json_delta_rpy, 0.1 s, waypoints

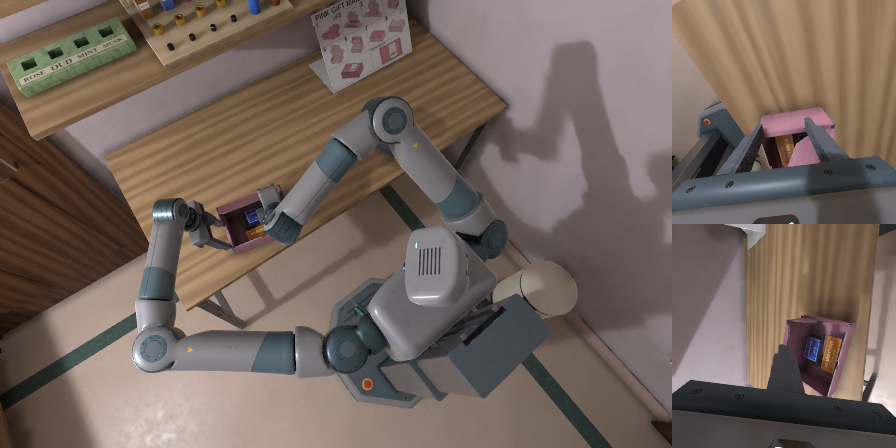R 542 157 240, 70 -16 -70, -68 17 -72, 0. L 594 327 79, -6 -26 -96, 97 -25 0, 76. Base. Camera 41 302 1205, 30 -24 -92, -61 -79 1

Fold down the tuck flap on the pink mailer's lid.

{"right": {"position": {"x": 1.2, "y": 1.6, "z": -13.9}, "rotation": {"roll": 0.8, "pitch": 5.9, "yaw": 0.0}, "grip": 0.01}, "left": {"position": {"x": 0.1, "y": 0.1, "z": -11.9}, "rotation": {"roll": 1.5, "pitch": 0.2, "yaw": -0.3}, "grip": 0.60}, "base": {"forward": -0.1, "left": 0.0, "turn_left": 0.0}}
